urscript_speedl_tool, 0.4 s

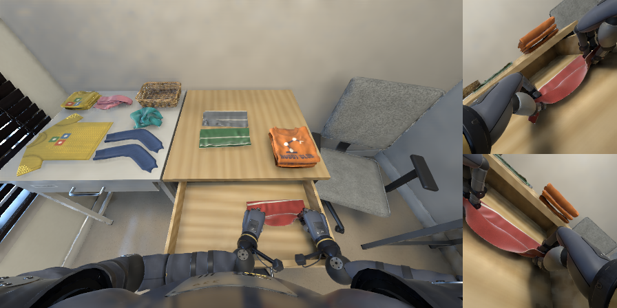R 289 690 204, 0 89 46, -6 -46 89, 0, tips 15 36 125, 20 50 125, 4 50 127, -12 47 122, -28 49 110. L 119 693 201, 24 89 40, -27 45 -85, 0, tips 12 -37 126, 17 -51 126, 4 -51 126, -13 -47 122, -28 -49 110. Base. Head 0 52. Camera 1406, 0 79 61, 100 0 0

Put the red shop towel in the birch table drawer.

speedl(in_tool([0.001, -0.016, 0.004, -0.02, 0.00, 0.00]), a=5) # right
rq_move(255) # right
set_thumb([0.000, 0.000, 0.000]) # right
set_index([0.000, 0.000, 0.000]) # right
set_middle([0.000, 0.000, 0.000]) # right
set_ring([0.000, 0.000, 0.000]) # right
set_little([0.000, 0.000, 0.000]) # right
speedl(in_tool([0.004, 0.017, 0.007, 0.03, -0.01, 0.01]), a=5) # left
rq_move(254) # left
set_thumb([0.000, 0.000, 0.000]) # left
set_index([0.000, 0.000, 0.000]) # left
set_middle([0.000, 0.000, 0.000]) # left
set_ring([0.000, 0.000, 0.000]) # left
set_little([0.000, 0.000, 0.000]) # left
set_base([0.000, 0.000, 0.000])
set_head([0.00, 0.00])
